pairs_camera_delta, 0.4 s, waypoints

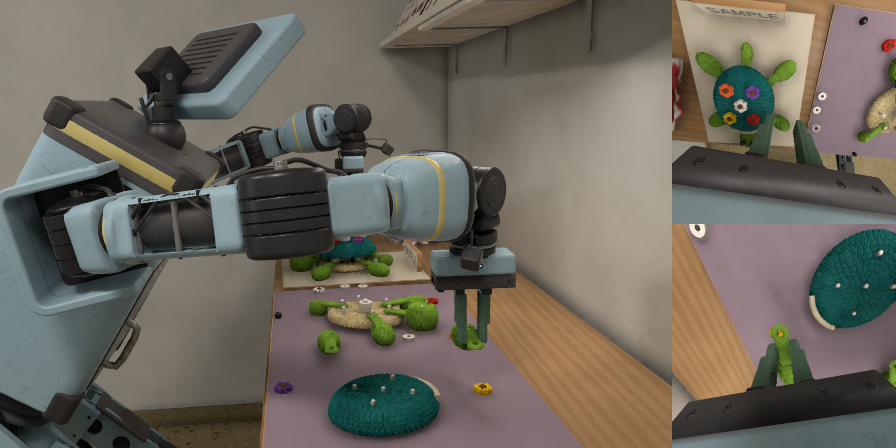R 196 158 893, 4 98 18, -100 4 0, 18. L 45 -45 1503, 3 98 18, -5 19 -98, 28. Base. Camera 440, -3 -98 -19

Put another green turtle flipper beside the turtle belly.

R: position x=-54 y=-24 z=+132 rotation rx=+0.1 ry=-4.9 rz=-1.0 grip=-18 | L: position x=+0 y=+0 z=+0
